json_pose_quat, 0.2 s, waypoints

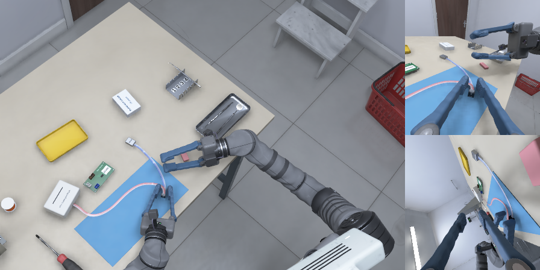R 580 -61 106, 42 89 -14, -34 1 -94, 32. L 535 -17 30, 66 -70 -27, -73 -69 0, 20. Camera 126 357 1466, 30 -37 -88, -64 -76 10
{"right": {"position": [0.580, -0.061, 0.106], "rotation": [0.654, -0.701, 0.280, -0.040], "gripper": 0.032}, "left": {"position": [0.535, -0.017, 0.030], "rotation": [0.238, 0.733, -0.316, 0.553], "gripper": 0.020}}

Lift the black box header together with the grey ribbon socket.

{"left": {"position": [0.532, -0.015, 0.029], "rotation": [0.260, 0.719, -0.339, 0.548]}}
